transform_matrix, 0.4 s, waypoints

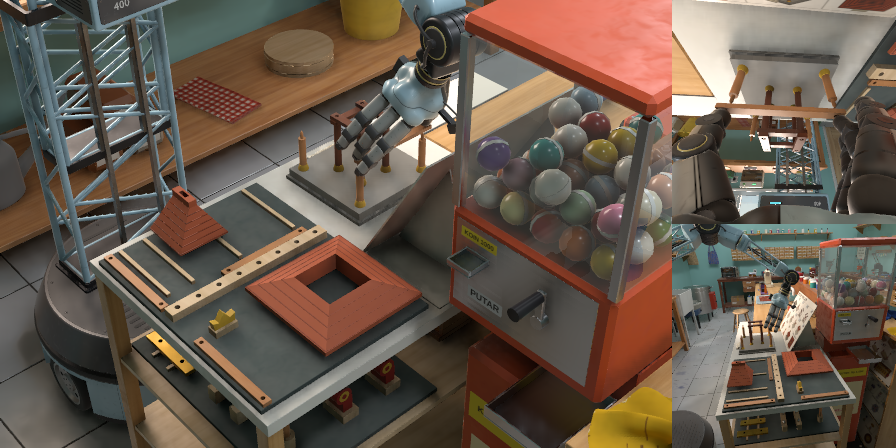R 747 126 995, -47 0 -88, -1 -100 1, 143, tips 0 -86 176, 30 100 175, 0 80 178, -30 96 176. Camera 1872 -1013 2041, -59 52 -62, 68 74 -2
matrix: 0.880 -0.014 -0.474 0.747 -0.018 -1.000 -0.005 0.126 -0.474 0.013 -0.881 0.995; gripper: 0.143; thumb: 0.000 -0.086 0.176; index: 0.030 0.100 0.175; middle: 0.000 0.080 0.178; ring: -0.030 0.096 0.176

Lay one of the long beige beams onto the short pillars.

matrix: 0.868 -0.014 -0.496 0.746 -0.018 -1.000 -0.004 0.123 -0.495 0.012 -0.869 0.983; gripper: 0.128; thumb: 0.000 -0.072 0.180; middle: 0.000 0.057 0.182; ring: -0.030 0.095 0.176
